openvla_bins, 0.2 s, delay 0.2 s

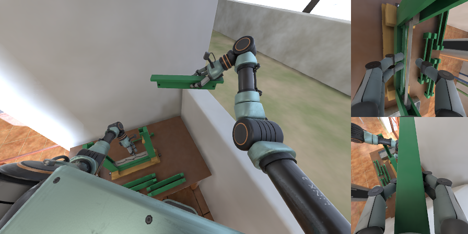R 84 -162 567, -75 37 55, 8 -77 63, 14, tips 0 -15 145, 12 16 146, -12 16 146. L -304 262 864, 35 81 47, 34 36 -87, 24, tips 0 21 146, 12 -20 147, -12 -20 147. Base. Head 17 50. Camera 979, 0 -64 -77

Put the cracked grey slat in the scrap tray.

128 128 128 128 128 128 0 128 128 128 128 128 128 128 128 128 130 136 131 128 128 128 49 128 128 128 128 128 128 128 128 128 128 128 128 128 128
